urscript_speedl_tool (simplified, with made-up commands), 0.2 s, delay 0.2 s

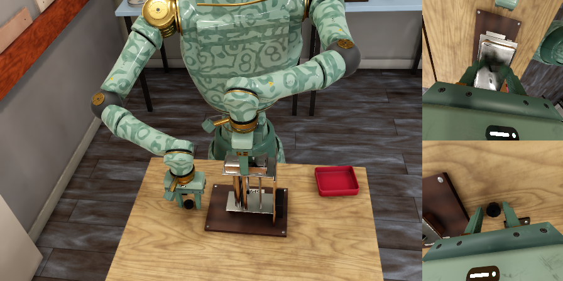R -154 943 768, 1 100 0, -99 1 16, 43. L 18 749 740, 0 100 0, 16 0 99, 58. Camera 955, -6 67 74, 100 10 0

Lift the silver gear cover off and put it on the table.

right: speedl(in_tool([-0.007, 0.005, -0.111, 0.00, 0.00, 0.00]), a=5)
right: rq_move(153)
left: speedl(in_tool([-0.005, 0.000, -0.110, 0.00, 0.00, 0.00]), a=5)
left: rq_move(132)
